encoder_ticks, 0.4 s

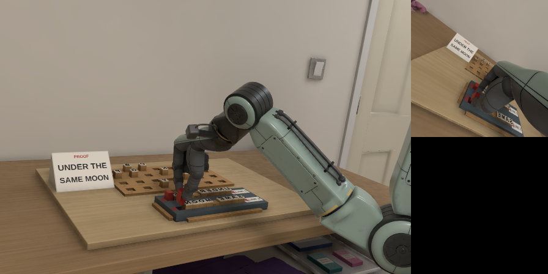R joints -34 -2 130 -27 -92 33, 497 184 81, 14 1 -99, 98 -14 14, 5, tips 20 37 148, 21 70 150, 8 54 76, -13 52 67. Torso joints 661. Camera -211 729 398, 75 -62 -22, -61 -78 12
1656,2031,3530,1737,1007,2423,5,20,37,148,21,70,150,8,54,76,-13,52,67,661

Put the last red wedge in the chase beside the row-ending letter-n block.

1655,2030,3516,1734,1008,2430,0,21,47,146,23,60,147,8,54,76,-13,52,67,661
